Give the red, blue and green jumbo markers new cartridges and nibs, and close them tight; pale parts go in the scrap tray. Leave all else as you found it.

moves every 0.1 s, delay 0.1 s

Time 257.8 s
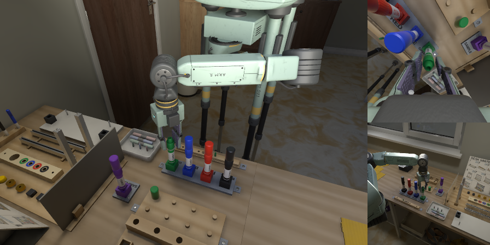C538 R488621378500600500424500435032e578562388

R500499500500440500500e502501500
R501500500500441500500e501498501
R500500500500440500500e501501500
R500500500500440500500e500500500
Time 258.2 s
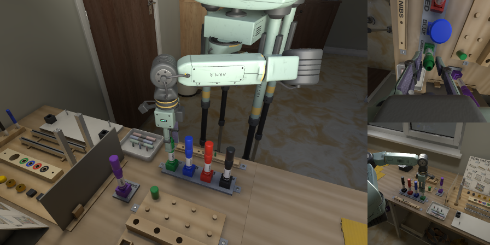C538 R488621378500600500514500401032e578562388

R500500500500441500500e500502499
R500500500500439500500e501498501
R500500500500440500500e500501500
R500500500500440500500e500498501
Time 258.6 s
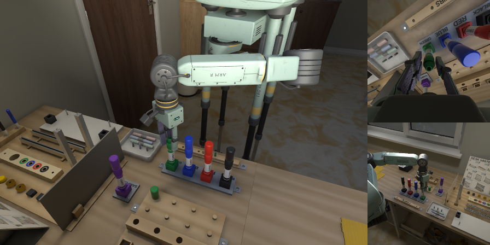C538 R488621378500600500579500439032e578562388

R500500500500441500500e500501499
R500500500500440500500e500499500
R500500500501441500500e500503499
R500500500501441500500e500499501
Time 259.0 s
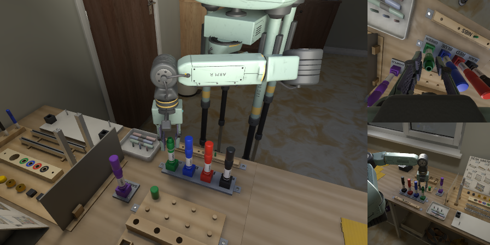C538 R488621378500600500598500522032e578562388

R500500500500441500500e500500500
R500500500500443500468
R500500500500462500500e500493503
R500500500500483500500
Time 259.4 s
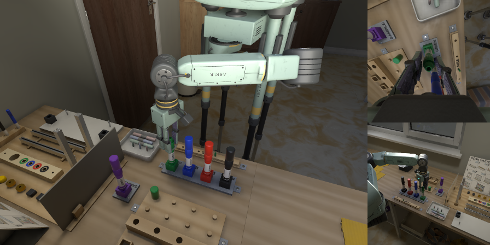C538 R488621378500600500547500588028e578560389

hold
hold
hold
hold
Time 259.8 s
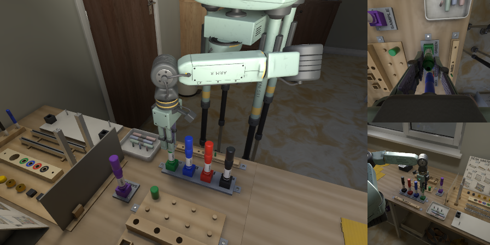C538 R488621378500600500543500590023e578560389

hold
R500499500500524500500
R500499500500549500500
R499499500500559500500
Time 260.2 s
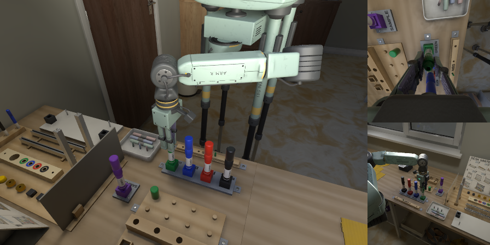C538 R488621378500600500571500570023e578564387

R499499500500560500500
R500499500500560500500e498522492
R500499500500559501500
R500499500500560501500e499513496
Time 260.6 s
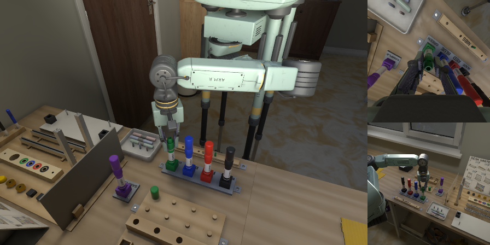C538 R488621378500600500599500489023e577573384

R500499500500560501500e500501500
R500499500500561501500
R499499500500559501500e501501500
R499499500500560501500e500500500
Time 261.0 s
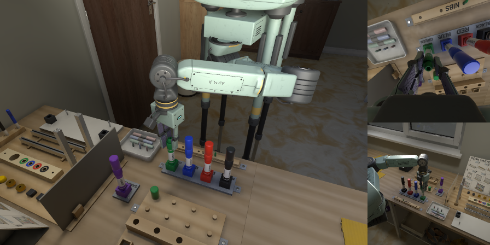C538 R488621378500600500564500423023e577574383

R499499500500560501500e501497501
R500499500500560501500e501499501
R500499500500561501500
R500499500500559501500e501499501
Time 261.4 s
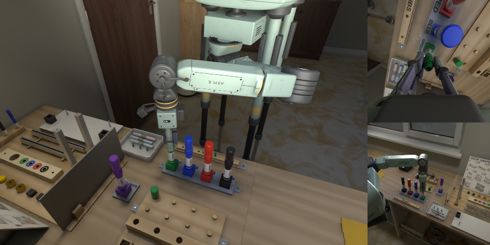C538 R488621377501600500471500404023e577575383

R499499500500560501500
R500499501500560501500e501498501
R500499501500560501500e501498501
R500499500500560501500e500502500
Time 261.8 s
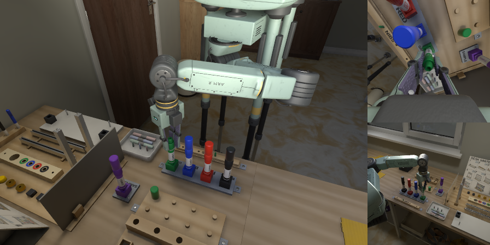C538 R488621378500600500408500462023e577574384

R500499500500561500500e500500500
R500499500500559500500e499503499
R500499500500559500500e501496501
R500499500500559500500e501497501
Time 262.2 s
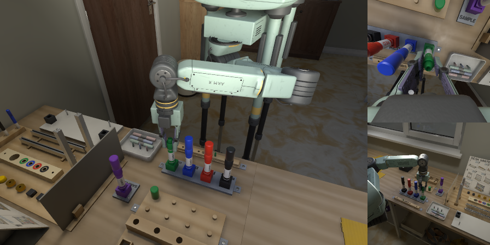C538 R488621378500600500412500548023e577574383

R500499500500556500510
R500499500500538500509
R500499500500513500500
R500500500500481500500
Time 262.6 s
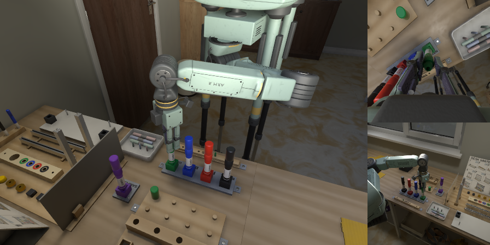C538 R488621378500600500450500586032e577576383

R500500500500455500500
R500500500500443500500
R500500500500440500500
R500500500500440500500e502477508
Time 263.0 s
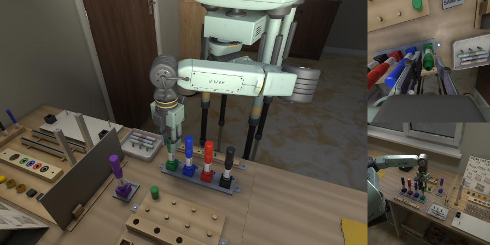C538 R488621377500600500404500528032e578570385

R500500500500441500500
R500499500500440500500
R500500500500440500500e501493503
R500500500500440500500e501499501
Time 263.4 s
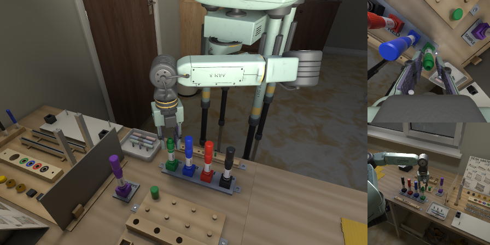C538 R488621377500600500412500453032e578562388

R500500500500441501500e501504499
R501499500500441500500e501499501
R500500500501440500500e501502499
R500500500500440500500e500498501
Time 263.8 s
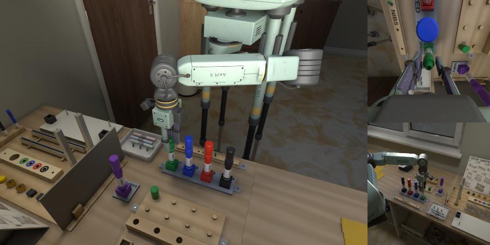C538 R488621378500600500480500402032e578562388

R500500500500441500500e500502499
R500500500500440500500e500498501
R500500500500440500500e500502499
R500500500500441500500e500498501
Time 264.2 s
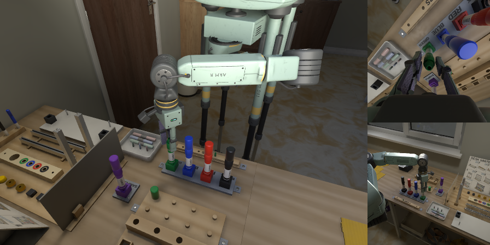C538 R488621378500600500571500429032e578562388

R500500500500439500500e500502499
R500500500500440500500e500498501
R500500500501440500500e500502499
R500500500501440500500e500498501
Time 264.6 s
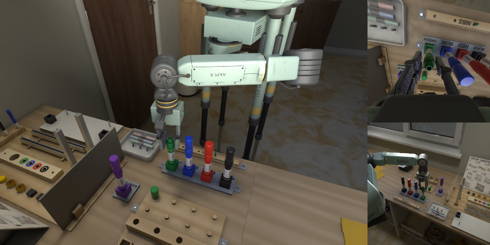C538 R488621378500600500599500511032e578562388

R500500500500440500500e500502499
R500500500500440499500
R500500500500444500468e499487505
R500500500500462500500e500493503
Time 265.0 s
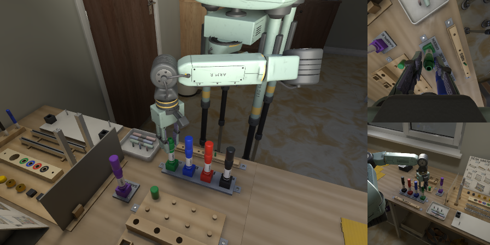C538 R488621377500600500557500582031e578559389

R500500500500482500500e500503499
R500500500
R500500500500499500500
hold
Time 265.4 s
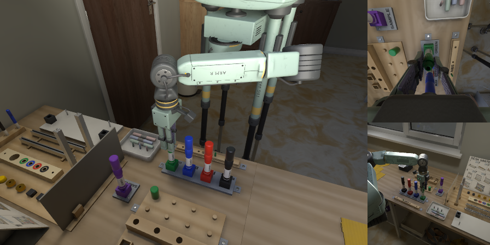C538 R488621378500600500543500590023e578560389

hold
R500500500500525500500
R500500500500549500500
R500500500500558500500
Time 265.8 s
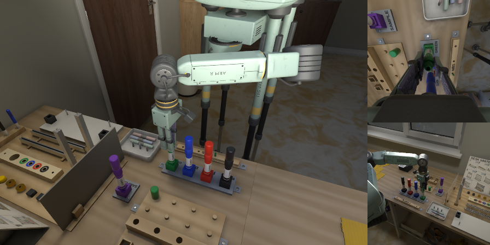C538 R488621378500600500572500570023e578563387

R500500500500559500500e499525491
R500500500500560500500
R500500500500560500500
R500500500500561500500e499512496
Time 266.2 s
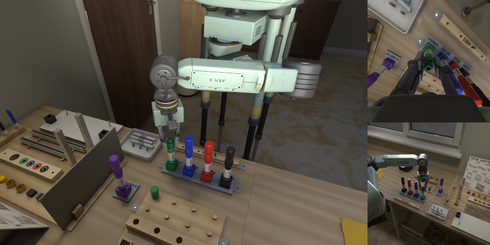C538 R488621378500600500599500489023e577573384

R500500500500560501500e500501500
R500500500500561501500
R500500500499559500500e500500500
R499500500499558500500e500499500
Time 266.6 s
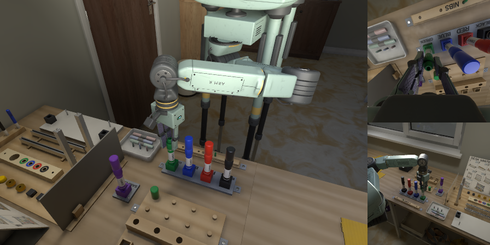C538 R488621378500600501564500423023e577574383

R499500500500560501500e500497501
R499500500500561501500e501498501
R500500500500560501500
R500500500500560501500e502500501
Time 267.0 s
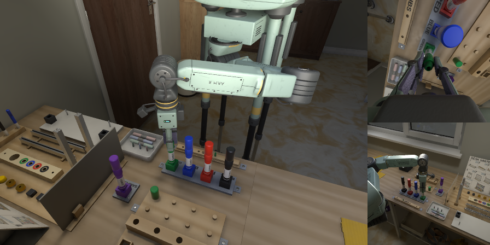C538 R488621378501600500470500405023e577575383

R500500500500560501500
R500500500500560501500e501502500
R499500500500559501500e501497501
R499500500500560500500e501499500
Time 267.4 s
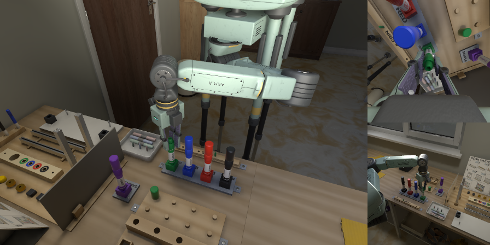C538 R488621377500600500407500462023e577574383

R500500500500560501500e501498501
R500500500500560501500
R500500500500561501500e501499501
R499500500500560500500e501497501
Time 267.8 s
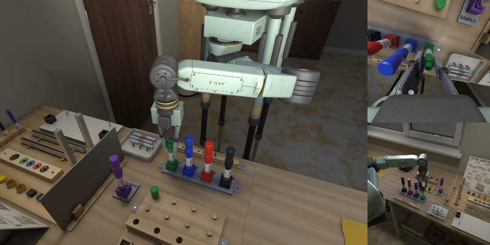C538 R488621378500600500408500538023e577574383

R500500500500555500510
R500500500500538501509
R500500500500514500500
R500500500500480500500
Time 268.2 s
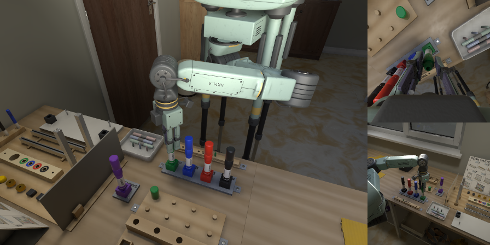C538 R488621377500600500450499587032e577576383

R500500500500454500500
R501500500500443500500
R500500500500441500500
R499500500500441500500e501476508
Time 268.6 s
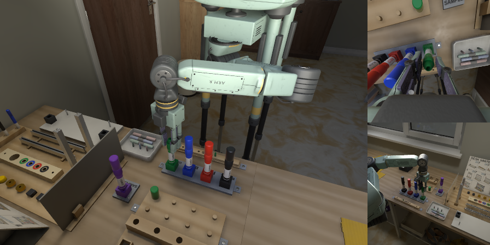C538 R488621378500600500404500529032e578570385

R500500500500440500500
R500499500500441500500e501486505
R500500500501440500500e501495502
R500500500501440500500e500500500
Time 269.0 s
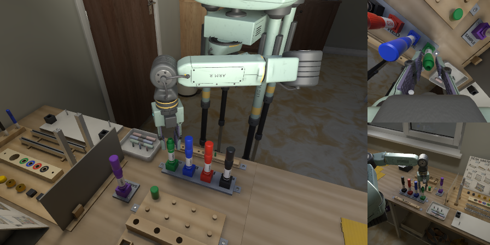C538 R488621378500600500412500453032e578563387

R500500500500441500500e501502500
R500500500500441500500e501496502
R500500500500439500500e500500500
R500499500500440500500e500498501
